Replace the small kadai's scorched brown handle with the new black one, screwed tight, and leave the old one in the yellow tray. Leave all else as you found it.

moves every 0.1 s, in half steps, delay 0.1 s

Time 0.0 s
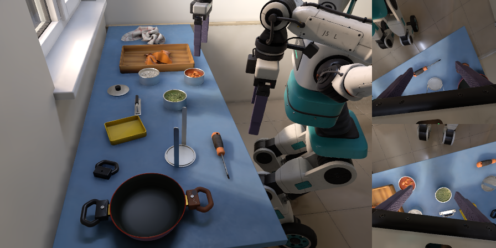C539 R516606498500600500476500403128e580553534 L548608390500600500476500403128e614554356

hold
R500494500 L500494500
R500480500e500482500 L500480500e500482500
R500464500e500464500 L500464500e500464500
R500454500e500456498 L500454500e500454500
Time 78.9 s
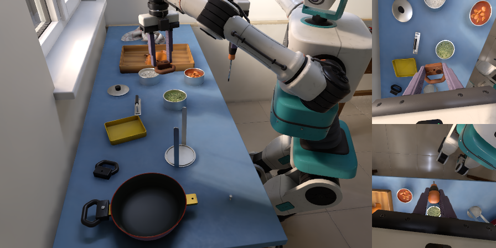C539 R548602499500600500503500400028e585552563 L479611476502600497588500547051e519550416

L500500498 B500500477
B500500486
R500498498 L497500496
hold
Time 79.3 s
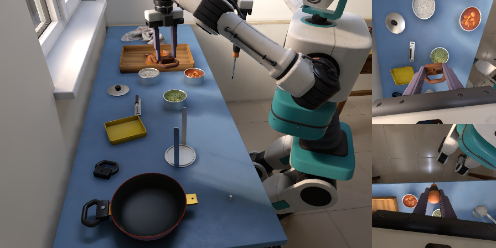C539 R553602504500600500496500400028e594552564 L482611486502600497592500540051e518550422

hold
R500500500
hold
hold
L487506488
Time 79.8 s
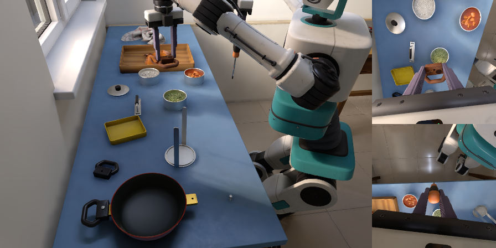C539 R553602503500600500496500400028e593552564 L482611486502600498592499540051e518550422

L474516472
L453530450
L438540435
L428548424
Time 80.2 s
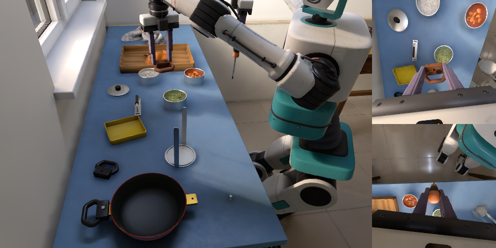C539 R553602503500600500496500400028e593552564 L476614480501600497592500540051e515552418

L423552421
L423556419
L425560421498498502500
L428564424
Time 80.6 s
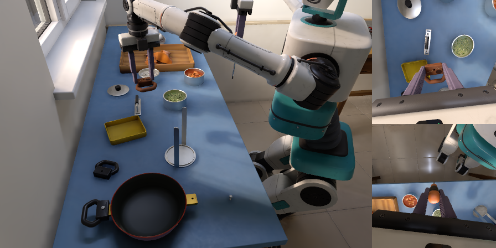C539 R553602503500600500496500400028e594552564 L460626463502600498592499540051e509559408

L433568430
L444572442
L459572455
L475554474
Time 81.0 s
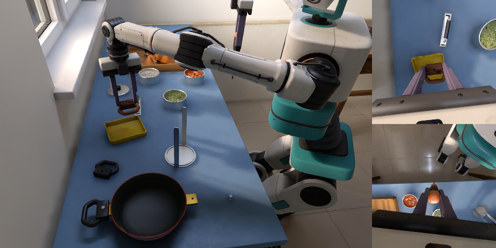C539 R553602503500600500496500400028e594552564 L446641448502600497591500541051e505570405

L487534488
L498516498
L500504500500498500500
hold
